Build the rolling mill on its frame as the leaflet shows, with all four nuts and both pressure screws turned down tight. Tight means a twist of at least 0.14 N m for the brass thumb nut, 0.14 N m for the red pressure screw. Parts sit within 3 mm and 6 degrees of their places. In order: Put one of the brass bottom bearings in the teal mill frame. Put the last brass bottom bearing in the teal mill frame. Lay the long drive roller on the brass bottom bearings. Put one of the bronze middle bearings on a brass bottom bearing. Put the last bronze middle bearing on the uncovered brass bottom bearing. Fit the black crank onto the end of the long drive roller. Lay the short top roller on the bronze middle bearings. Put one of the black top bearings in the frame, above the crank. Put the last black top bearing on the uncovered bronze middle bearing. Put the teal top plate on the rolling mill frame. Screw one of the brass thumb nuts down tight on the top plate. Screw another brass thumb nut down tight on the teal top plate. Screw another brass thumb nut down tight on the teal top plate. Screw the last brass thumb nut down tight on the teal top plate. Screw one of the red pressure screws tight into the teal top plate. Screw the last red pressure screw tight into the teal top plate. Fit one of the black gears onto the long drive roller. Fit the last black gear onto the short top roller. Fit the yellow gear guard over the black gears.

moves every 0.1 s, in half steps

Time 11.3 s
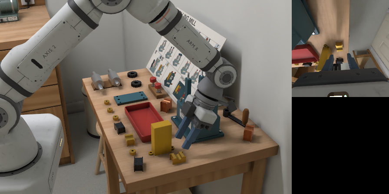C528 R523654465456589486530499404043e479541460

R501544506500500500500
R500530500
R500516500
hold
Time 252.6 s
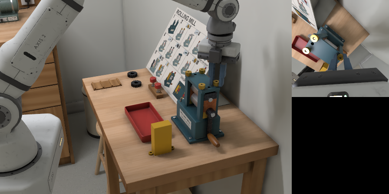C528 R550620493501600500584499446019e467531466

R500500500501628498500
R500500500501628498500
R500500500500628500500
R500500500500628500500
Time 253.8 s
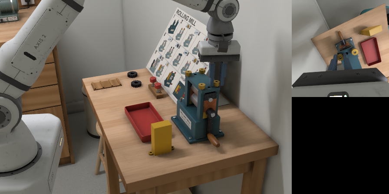C528 R550620493501600500401501511019e467531467

R498500499501628498500
R498500499500628500500
R498500499500612500510
R498500499500530500508
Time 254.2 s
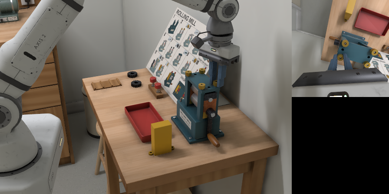C528 R550620493501600500439501579024e467531466

R498500499500438500500
R500500500500384500500
R500500500500372500500
R500498500500372500500
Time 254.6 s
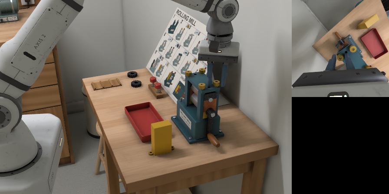C528 R550620493501600500401501514027e467531466

R500498500500372500500
R500500500498372499500
R500500500498372499500
R500500500499372502500
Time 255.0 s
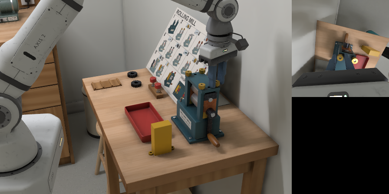C528 R550620493502600500427501432027e467531466

R500498500499372502500
R500500500500372500500
R500500500500372500500
R500500500500372500500
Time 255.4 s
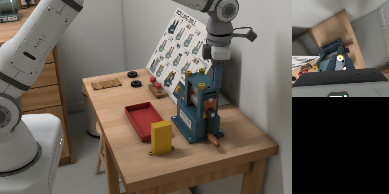C528 R550620493501600500496500400027e467531466

R500500500500372500500
R500500500500372500500
R500498500498372499500
R500500500498374499500
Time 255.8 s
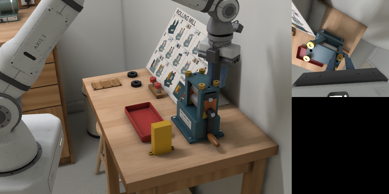C528 R551620493501600500583499444027e467531466

R499500502500374500500
R499500502499372502500
R500498500500372500500
R500500500500372500500
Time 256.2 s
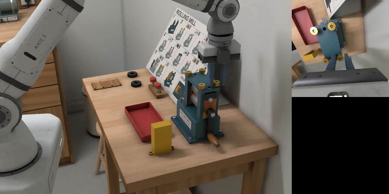C528 R551620493501600501596499529027e467531466

R498498499500372500500
R498500499498372499500
R500500500498372499474
R500500500500372500500
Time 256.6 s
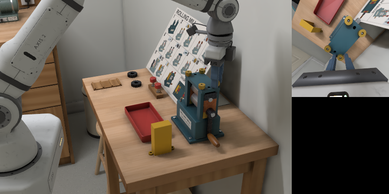C528 R551620493501600500537500593023e467531466

R500500500500390500500
R500500500500472500500
R500500500500562500500
R500500500500616500500
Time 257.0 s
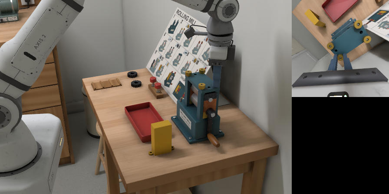C528 R550620493501600500535500594018e467531467

R500500500500628500500
R500500500501628498500
R500500500501628498500
R500500500500628500500
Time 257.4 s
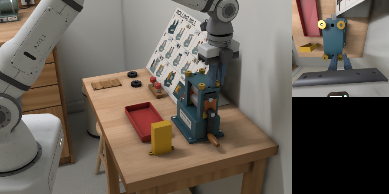C528 R550620493501600500591499542018e467531466

R500500500500628500500
R500500500500628500500
R500500500501628498500
R500500500501628498500
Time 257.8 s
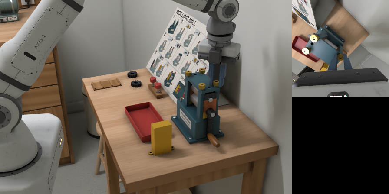C528 R550620493501600500584499445018e467531467

R500500500501628498500
R500500500500628500500
R500500500500628500500
R500498500500626500500
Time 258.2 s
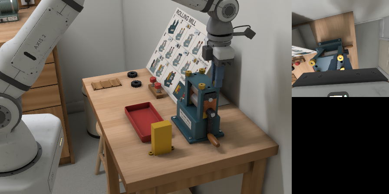C528 R550620493501600500510500400018e467531467

R500498500501626498500
R500498500501628498500
R500498500501628498500
R500498500500628500500
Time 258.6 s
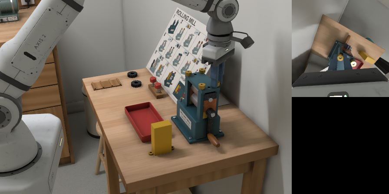C528 R551620493501600500429500429018e467531467

R500498500501628498500
R500498500501628498500
R500500500500464500500
hold
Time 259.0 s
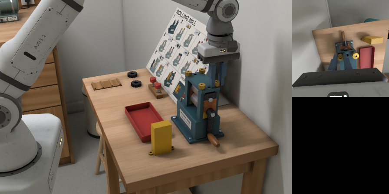C528 R550620493501600500408501460019e467531467

hold
R500500500
hold
R500500500500508500500
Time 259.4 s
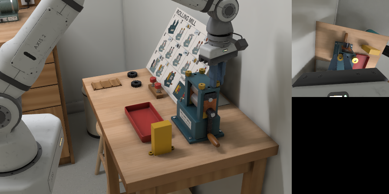C528 R550620493501600500418501443018e467531467

R500500500500528500500
R500500500500544500500
R500500500500550500500
R500500500500546500500
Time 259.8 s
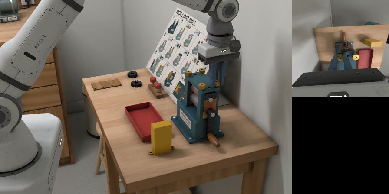C528 R551620493501600500405501468018e467531467

R500500500500536500500
R500500500500522500500
R500500500500512500500
hold
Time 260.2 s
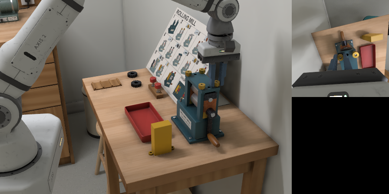C528 R550620493501600499402501481019e467531467

hold
R500500500500500500510
hold
hold
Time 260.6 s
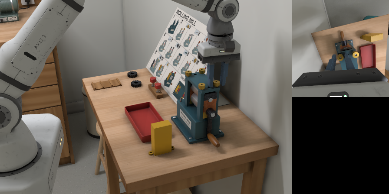C528 R551620493501600499402501481029e467531467

hold
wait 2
R500484500
R498466503
R487454520500494500500
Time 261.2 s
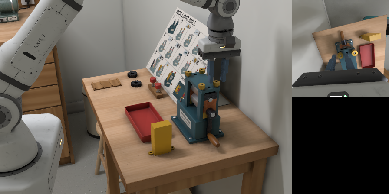C528 R550616494501600500402501481029e466530466

R475456542500484500505
R459466569500460500500
R449482589500436500507
R440496600500412500500
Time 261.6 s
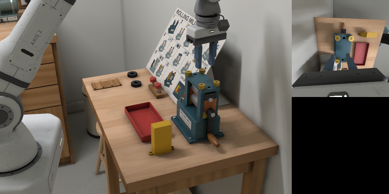C528 R542610508501600500413501450037e461527471

R440508603502400501504
R439518602500394503500
R440526600500392503500
R441534599500392500500
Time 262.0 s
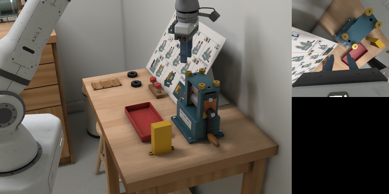C528 R529614529500600500470500404041e456527479

R445540597502392501500
R445548594502392501500
R447556591502392501503
R449566585501392498500
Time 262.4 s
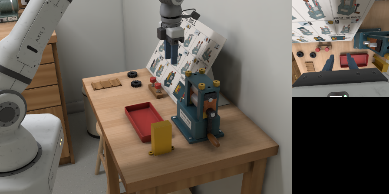C528 R520623546500600500536500407041e454531489

R454574578501394498500
R459582569503408500500
R465586559502426501500
R474580543500452500500
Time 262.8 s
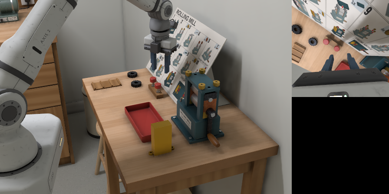C528 R511639560501600501585500447044e455538500

R484568528500474500500
R493550512
R498534503
R500518500
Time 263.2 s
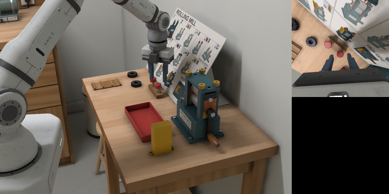C528 R509651564501600501591500458044e456544505

hold
hold
hold
hold
R498508499501500498500
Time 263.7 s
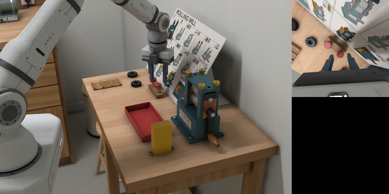C528 R509651564501600501590500457044e456544505

R497518498
R497528498
R500530500
R500526500
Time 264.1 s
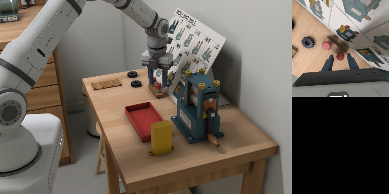C528 R509657564501600501590499457044e457546506

R500518500
hold
R500504500
hold
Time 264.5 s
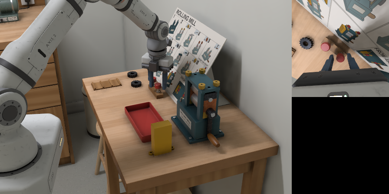C528 R509659564501600501590499457044e458547506

R500500500500500500460
R500498500500500500460
R500498500500500500460
R500500500500500500463
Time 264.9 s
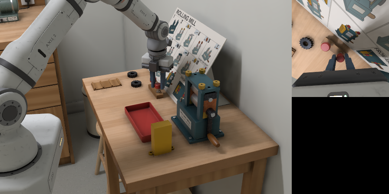C528 R509659564501600501590499457026e458547506

hold
hold
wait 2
R500484500
R501464498500498500500
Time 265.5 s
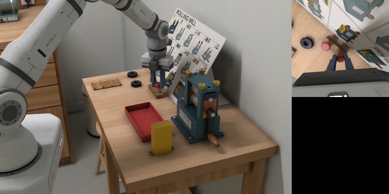C528 R509657564501600501590499457025e458546506

R505436491500492500500
R510420480500482500500
R523412460500456500500
R534412440499428502500
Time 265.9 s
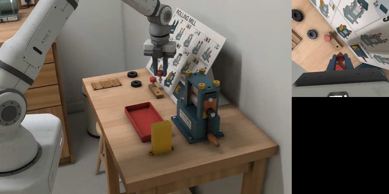C528 R512641558501600502598499478025e455539500

R542416426499406502500
R543422422497396500500
R544426420498392499500
R545426419498390499500
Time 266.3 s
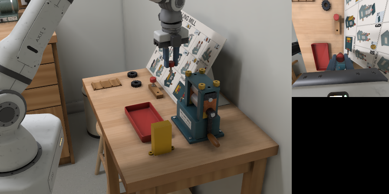C528 R521625542500600501588499548025e455531489

R547426417500390500500
R545426419500392500500
R546430422500396500500
R544434423498402499500
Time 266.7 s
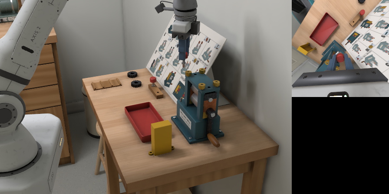C528 R530611526500600501532499595025e455527479

R540448429498424499500
R534464440500450500500
R523494457500472500500
R516518472500486500500
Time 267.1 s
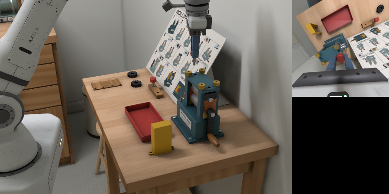C528 R536606515500600501500499600025e456525473

R507530488
R504528495
R500516500
hold
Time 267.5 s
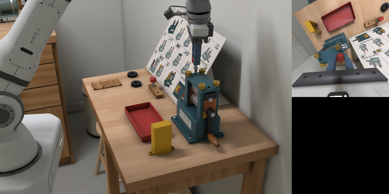C528 R537610514500600501499499600025e458526473

hold
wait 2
R500502500
R500506500
R500510500497500500500
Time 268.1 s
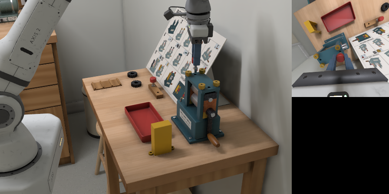C528 R537611514500600501499499600025e458526473

R500510500
R500510500500500500500
R500510500
R500510500
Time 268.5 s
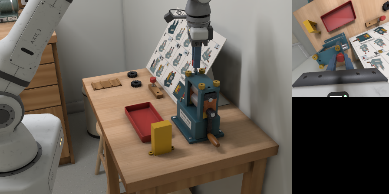C528 R537613514500600500499500600025e458527474

R500510500
R498508499
hold
hold
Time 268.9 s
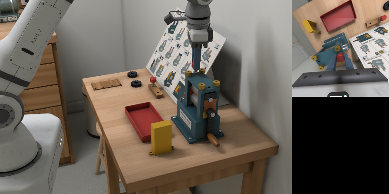C528 R537614514500600500499500600025e459527474

R500502500500548500500
R500500500500596500500
R500500500500620500500
R500500500500622500500
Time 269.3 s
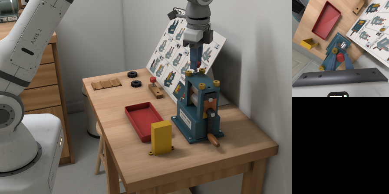C528 R537614514500600500549500587025e459527474

R500500500500622500500
R500500500500622500500
R500500500500622500500
R500500500500622500500
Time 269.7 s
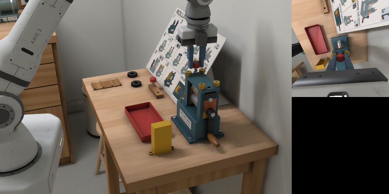C528 R537615514500600501600500509025e459527474

R500500500500622500500
R500500500500624500500
R500500500500624500500
R500500500500622500500
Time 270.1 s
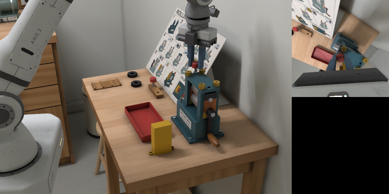C528 R537615514501600501572500431025e459527474

R500500500500622500500
R500500500500622500500
R500500500500624500500
R498500499500624500500
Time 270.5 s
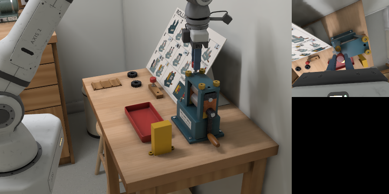C528 R537615514501600500494500400025e459527474

R498500499500622500500
R498500499500622500500
R498500499500622500500
R498500499500624500500
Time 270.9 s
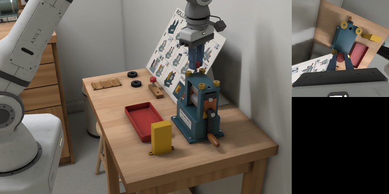C528 R537615514501600500421501439025e458527474

R498500499500624500500
R498500499500622500500
R500500500500622500500
R500500500500622500500
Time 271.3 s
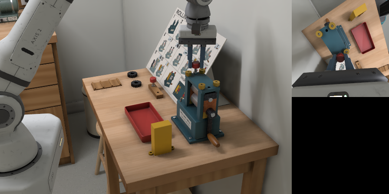C528 R537615514501600500402501520025e459527474

R500500500500624500500
R500500500500608500510
R500500500500526500508
R500500500500436500500
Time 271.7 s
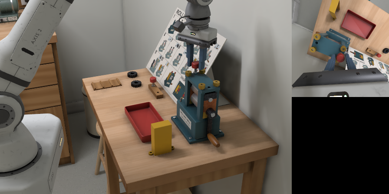C528 R537615514500600500420500559034e459527474

R498500499500384500500
R498500499500372500500
R500500500500372500500
R500500500500372500500
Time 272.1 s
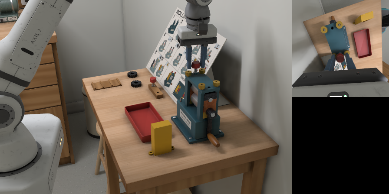C528 R537615514501600500403501476033e459527474

R500500500500372500500
R500498500500372500500
R500498500500372500500
R500498500500372500500
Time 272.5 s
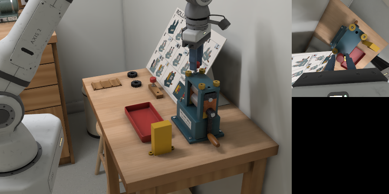C528 R537615514501600500458501409033e458527474

R500500500499374502500
R500500500499374502500
R500500500500372500500
R500500500500372500500
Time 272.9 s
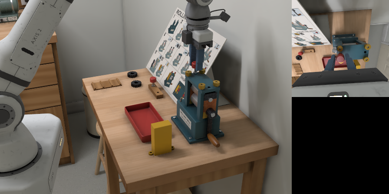C528 R537615514501600500544500410033e459527474

R500498500500372500500
R500500500500372500500
R500500500500372500500
R498500499500372500500
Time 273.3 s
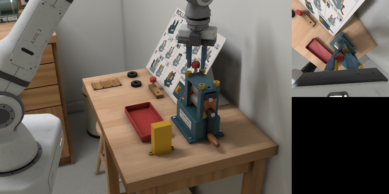C528 R537615514501600501598499479033e459527474

R499500502500372500500
R499500502500372500500
R500498500500372500500
R500498500500372500500
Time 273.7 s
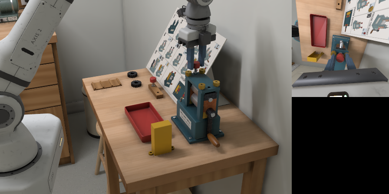C528 R537615514500600500578500563033e459527474

R500500500500374500500
R500500500500374500468
R498500499501372498500
R498500499501388498500
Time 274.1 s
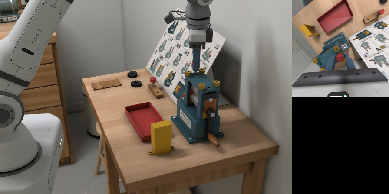C528 R537615514501600500500500600027e459527474

R500500500500472500500
R500500500500562500500
R500500500500616500500
R500500500500628500500
